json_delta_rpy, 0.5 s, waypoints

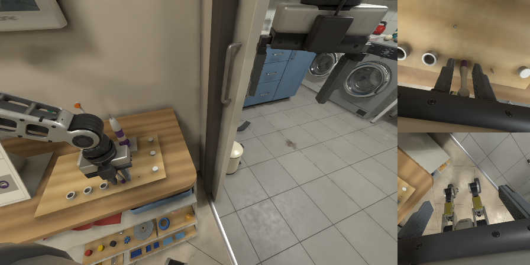R 394 -88 1169, 0 0 -100, 0 -100 0, 110. L 291 308 874, 0 0 -100, 52 -85 -1, 30. Base. Camera 120 18 1303, 70 15 -70, 21 -98 0

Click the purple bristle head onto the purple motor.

{"right": {"position": {"x": -0.2, "y": 0.0, "z": 0.0}}, "left": {"position": {"x": 0.5, "y": 0.0, "z": -1.0}, "rotation": {"roll": -0.1, "pitch": -0.2, "yaw": 0.0}, "grip": 0.00}, "base": {"forward": -0.1, "left": 0.0, "turn_left": 0.0}}
